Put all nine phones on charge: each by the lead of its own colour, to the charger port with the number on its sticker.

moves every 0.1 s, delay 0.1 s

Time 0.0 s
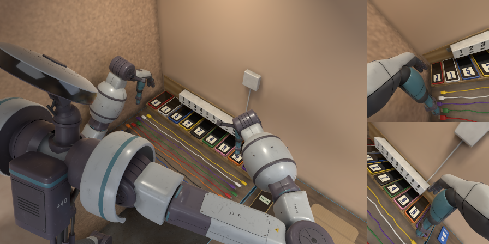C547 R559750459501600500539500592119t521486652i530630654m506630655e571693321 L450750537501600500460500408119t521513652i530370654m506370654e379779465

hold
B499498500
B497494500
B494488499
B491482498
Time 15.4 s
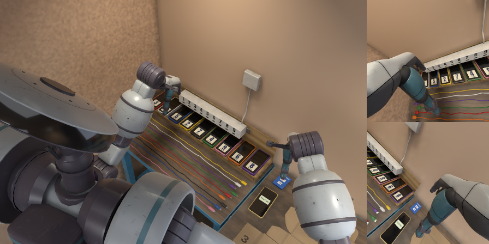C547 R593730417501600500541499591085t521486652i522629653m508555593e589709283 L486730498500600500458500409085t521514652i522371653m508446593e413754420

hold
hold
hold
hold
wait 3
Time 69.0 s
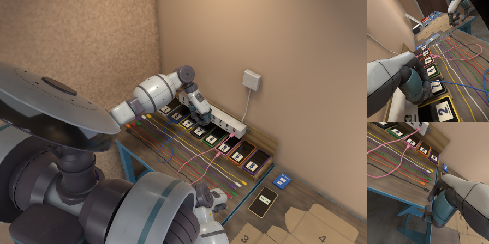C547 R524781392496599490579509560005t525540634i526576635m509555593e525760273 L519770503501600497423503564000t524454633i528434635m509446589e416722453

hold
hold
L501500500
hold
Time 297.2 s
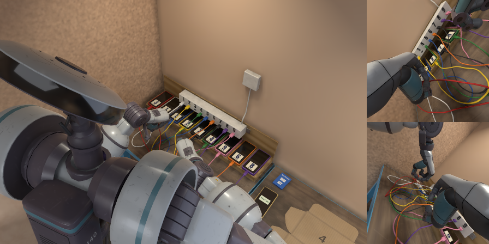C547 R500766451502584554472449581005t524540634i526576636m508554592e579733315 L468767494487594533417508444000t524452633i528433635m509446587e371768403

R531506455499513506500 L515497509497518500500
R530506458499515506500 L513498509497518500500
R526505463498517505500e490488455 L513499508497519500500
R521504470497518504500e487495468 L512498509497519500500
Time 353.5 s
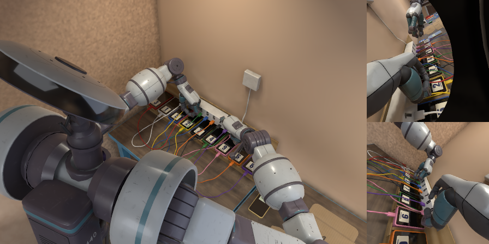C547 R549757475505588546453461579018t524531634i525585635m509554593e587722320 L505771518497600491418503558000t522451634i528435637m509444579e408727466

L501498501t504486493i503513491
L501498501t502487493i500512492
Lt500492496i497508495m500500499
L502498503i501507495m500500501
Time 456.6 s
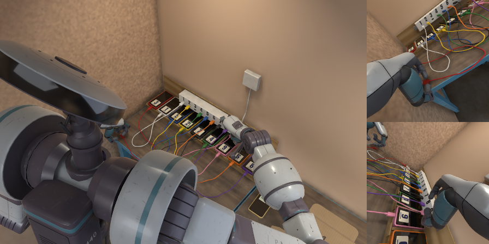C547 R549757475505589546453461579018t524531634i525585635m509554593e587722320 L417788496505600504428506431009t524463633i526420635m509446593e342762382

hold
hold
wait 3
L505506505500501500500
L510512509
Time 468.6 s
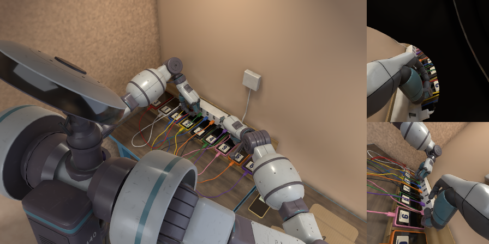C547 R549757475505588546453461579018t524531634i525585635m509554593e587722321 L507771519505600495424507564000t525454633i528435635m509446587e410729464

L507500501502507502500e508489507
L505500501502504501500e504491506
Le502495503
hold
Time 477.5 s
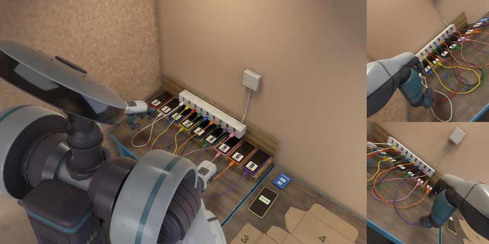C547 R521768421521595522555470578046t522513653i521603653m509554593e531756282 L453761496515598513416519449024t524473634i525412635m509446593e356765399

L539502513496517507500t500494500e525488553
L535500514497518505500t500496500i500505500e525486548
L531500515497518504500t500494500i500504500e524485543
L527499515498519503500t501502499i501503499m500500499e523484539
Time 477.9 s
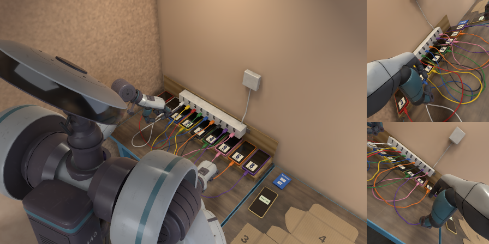C547 R521768421521595522555470578046t522513653i521603653m509554593e531756282 L469762501506600505404507472011t524465633i526421635m509446593e366759422

L525498515499519503500t501495497i502511496m500500497
L522498515499519502500t500501500i500501500m500499500
L520498515499519501500t499498501m500500501
L518498515499518500500t500501501i500497501
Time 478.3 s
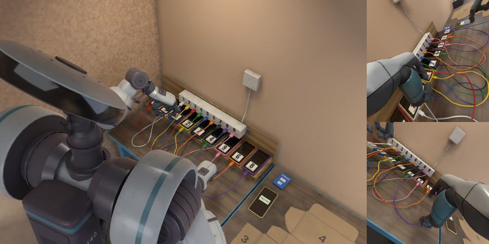C547 R521768421521595522555470578046t522513653i521603653m509554593e531756282 L480761507503600502400503500006t525462632i527426634m509446592e375752439

L517498515499518500500t500493497i501507497m500500497
L517498515499519500500t500498500i500499500m499500500
L517497515499519500500m500500501
L516497516500519500500i499495502
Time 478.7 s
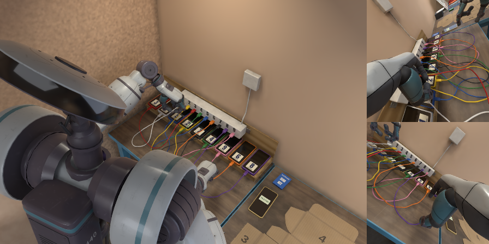C547 R521768421521595522555470578046t522513653i521603653m509554593e531756282 L487760513503600500404503528002t524459632i527427634m508446592e385744450

L516497516500519500500
L516498515500519500500
L516498515500519501500
L516501515500518501500
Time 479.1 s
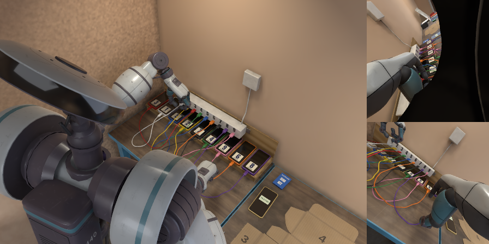C547 R521768421521595522555470578046t522513653i521603653m509554593e531756282 L494759520503600499416503554005t524460633i526423635m509446593e396735461

L516504516500516500500
L513513513500511500500
L509518509500505500500
L505515504
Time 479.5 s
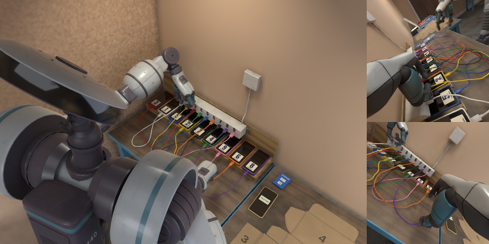C547 R521768421520595522555470578046t522513653i521603653m509554593e531756282 L500763526502600498428503570005t524460633i526423635m509446593e408724468

hold
L499499500501500500500
hold
hold
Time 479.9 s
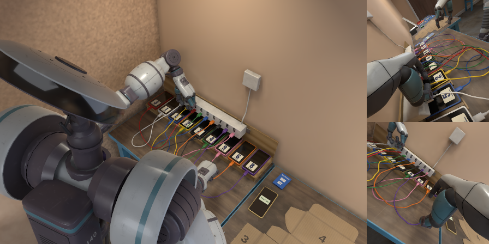C547 R521768421520595523555470578046t522513653i521603653m509554593e531756282 L501765526502600498429503570005t524460633i526423635m509446593e410724468

hold
hold
L500505500
L500511500
L501514500
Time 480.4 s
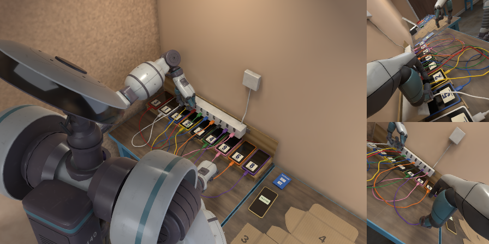C547 R521768421520595523555470578046t522513653i521603653m509554593e531756282 L501767526502600499429503570005t524460633i526423635m509446593e410724468

L501512500
L500507500
hold
hold
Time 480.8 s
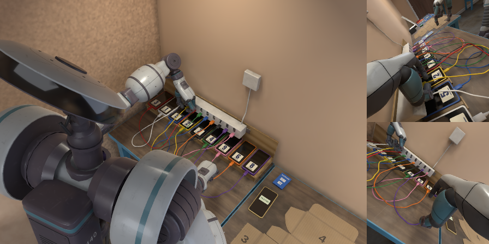C547 R521768421520595523555470578046t522513653i521603653m509554593e531756282 L501771526502600499429503570005t524460633i526423635m509446593e411725467

L499502499t500496500i500503500
L498502498t500494500i501505500
hold
Li501505500
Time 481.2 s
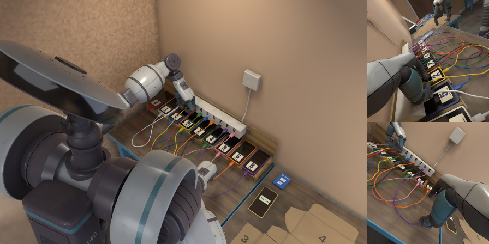C547 R521768421520595522555470578046t522513653i521603653m509554593e531756282 L500771526502600499429502570000t524456633i527427635m509446593e410725467

Lt500497500i500505500
Lt500497500i500505500
Lt499496500i500504500
Lt499496500
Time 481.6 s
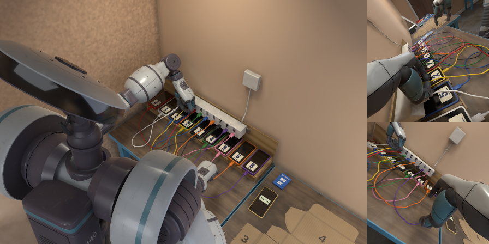C547 R521768421520595522555470578046t522513653i521603653m509554593e531756282 L500771526502600499429502570000t525453633i527433635m509446593e410726467

L502501502t500496500i500499500
L504501504t500497498i501504498m500500499
L505501505t501488493i503514492m500500496
L506501505t502480487i505521486
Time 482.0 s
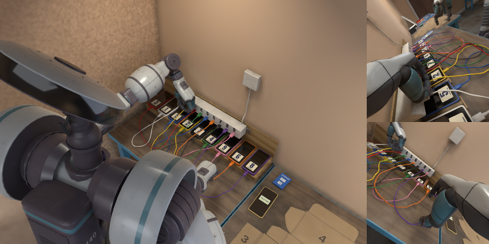C547 R521768421521595523555470578046t522513653i521603653m509554593e531756282 L501771526502600499428502570000t526451633i528433636m509446592e411725467

L507501507t502478486i505522484m500500496
L508501508t501480488i505520487m500500496
L508501508t500483490i504518489m500500496e506490506
L508501508t499486492i503516491m500500496
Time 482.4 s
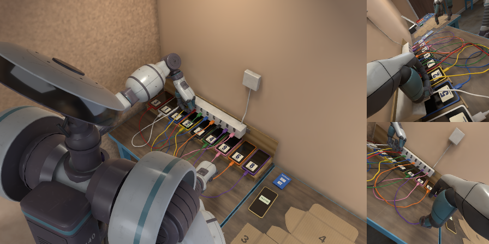C547 R520768421521595523555469578046t522513653i521603653m509554593e531756282 L501771526502600499428502570000t527451633i528434636m509446587e412724467

Lt499488493i503513492m500500496
Lt498490495i502511494m500500498
Lt497493496i502508495m500500501
Lt496496498i501505497m500500502
L506501507t496497498m500500503
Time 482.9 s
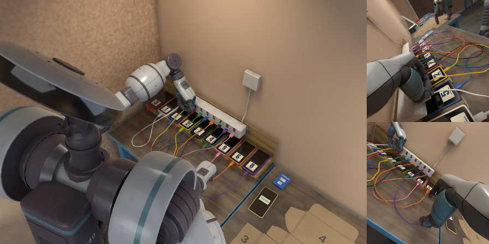C547 R521768421521595523555469578046t522513653i521603653m509554593e531756282 L501771527502600499429502570000t529452633i528434636m509446584e411723468

L504501504t496499499i500501498
L502501502t495505500i499495499m500500503
L502501501t496508500i499491499m500500503
L502501501t496509501i499491500m500500503
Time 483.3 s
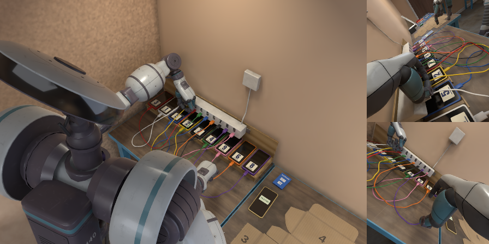C547 R521768421521595523555470578046t522513653i521603653m509554593e531756282 L501771527502600499429502570000t527453633i527431635m509446587e411724468

Lt497507501i499491501m500500504
L502499500t497506501m500499505
L500490499499499500500t497505501i499496501m500499506
L496480495500498499500i500500501m500499506
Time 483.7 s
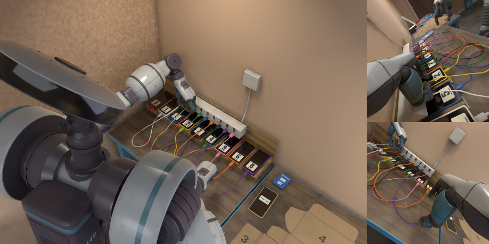C547 R521768421520595522555470578046t522513653i521603653m509554593e531756282 L501770526502600499429502570006t524461633i526422635m509446592e411724468

L489481487501493496500t500499500i500502500
L483490477500488492500t501498500m499500500
L480498472500485490500m500500497
L481499473501484489500
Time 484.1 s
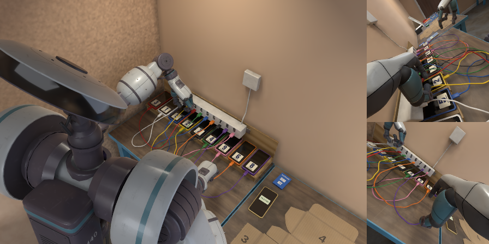C547 R521768421520595522555470578046t522513653i521603653m509554593e531756282 L497764520510600500421508561006t523461633i526423636m508445596e400731463

L482501473501484489500
L482502473500485489500
L480502474500484490500
L479503476499483491500
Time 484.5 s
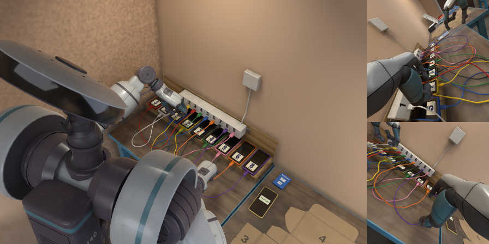C547 R521768421520595523555470578046t522513653i521603653m509554593e531756282 L489764509524597506411520541006t524461633i526423635m509445593e382746448

L478504477498483492500
L477504479497483493500e473522454
L477504481497483494500e476520454
L477504483496483495500e478517455
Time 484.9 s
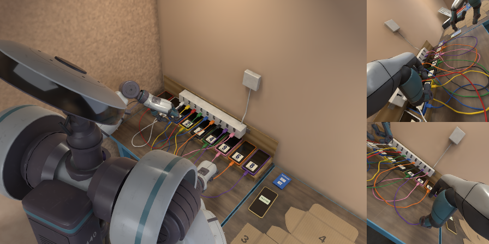C547 R521768421520595523555470578046t522513653i521603653m509554593e531756282 L480765500532594510406530517006t524461633i526423635m509445593e368757429

L476503485496482496500e480513457
L475503487495482497500e483511458
L475505487494483497500e486510459
L475505489494483497500e489509459
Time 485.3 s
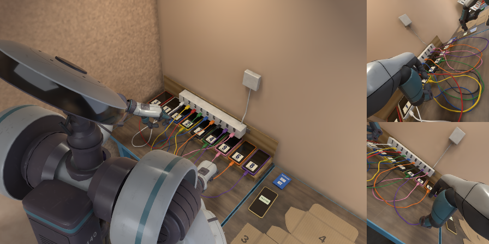C547 R521768421520595523555470578046t522513653i521603653m509554593e531756282 L470766494534593512407536490006t524461633i526423635m509445593e360763410

L475505490494483498500e492508460
L475504491494482498500
L473504492495482499500
L471503495496482499500
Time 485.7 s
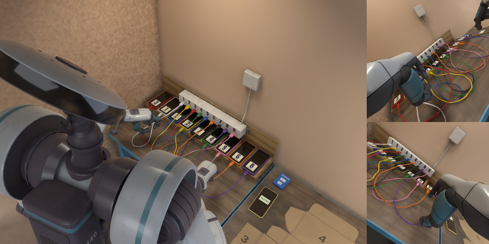C547 R521768421520595523555470578046t522513653i521603653m509554593e531756282 L459768490535593513415537463006t524461633i526423635m509445593e356766393

L468502501496482499500t500499500
L465502508498482500500e503503472
L463500519500484502500e504502483
L463499526502486504500e503501495
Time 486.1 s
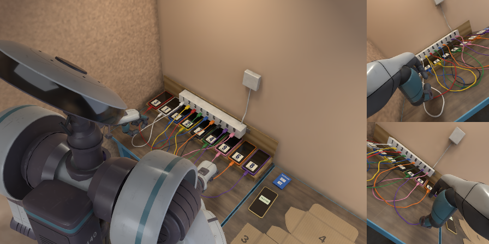C547 R521768421520595523555470578046t522513653i521603653m509554593e531756282 L444769492532593517428536440005t524460633i526423635m509445593e356768379

L468498527503489504500e501500502
L476500521503492504500
L487499512
L496500504501498501500
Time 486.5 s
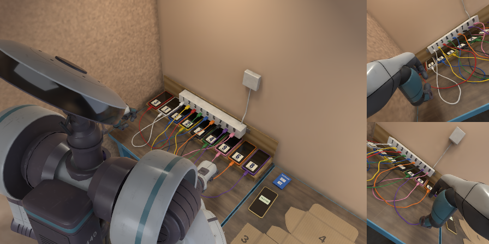C547 R521768421520595522555470578046t522513653i521603653m509554593e531756282 L431768502525594524436534432005t524460633i526423635m509445593e356768378

hold
L501500500
hold
hold
L499496496t501502500i500498500
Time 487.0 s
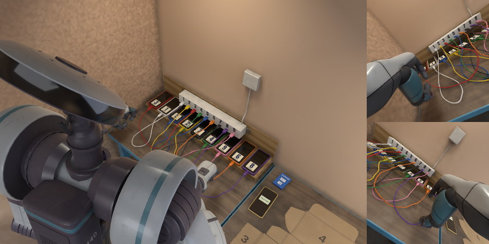C547 R521768421520595522555470578046t522513653i521603653m509554593e531756282 L431768502524594525436534431005t524460633i526423635m509445593e356768378

L497491493t500506500i499495500
L496489491t500509501i499492500
L496490491t500511501i499490500
L496490491t500511501i499490500
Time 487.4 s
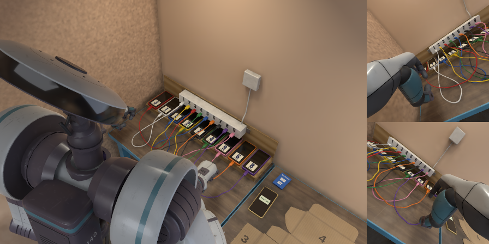C547 R521768421520595523555470578046t522513653i521603653m509554593e531756282 L430765500524594525436535431013t524465634i526418635m509445593e355767377

L496489492t499511505i498490505
L496490492t498511510i497490510
L497491493t497510514i497491514
L498495495t499507512i499496511
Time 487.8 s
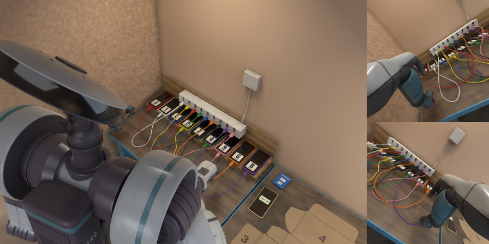C547 R521768421520595523555470578046t522513653i521603653m509554593e531756282 L428761496524594525436535431034t523479640i523404641m509445593e353767375

Li500497506
Li500498503
L500500501
hold
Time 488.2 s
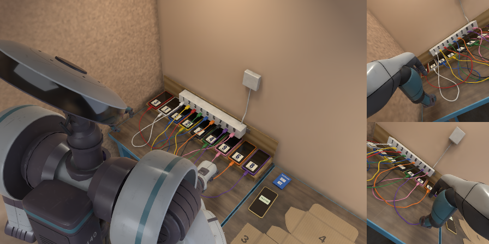C547 R521768421520595522555470578046t522513653i521603653m509554593e531756282 L428759495524594525436535431044t522486652i522398653m509445593e352767375

Lt500502500
hold
hold
hold
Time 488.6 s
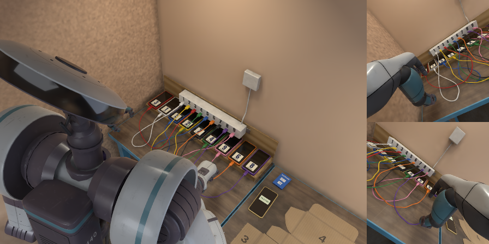C547 R521768421520595522555470578046t522513653i521603653m509554593e531756282 L428759495524594525436535431046t522487652i522397654m509445593e352767375

hold
hold
hold
hold
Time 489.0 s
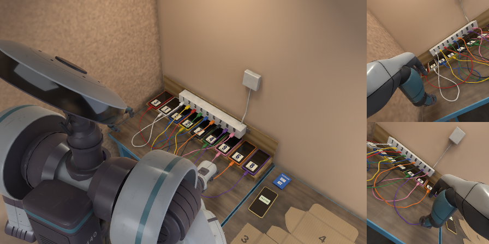C547 R521768421520595522555470578046t522513653i521603653m509554593e531756282 L428759495524594525436535431046t522488652i522397654m509445593e352767375

hold
hold
hold
hold
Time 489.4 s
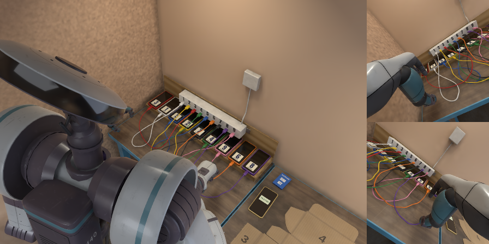C547 R521768421520595522555470578046t522513653i521603653m509554593e531756282 L428759495524594525436535431046t522488652i522397654m509445593e352767375

done
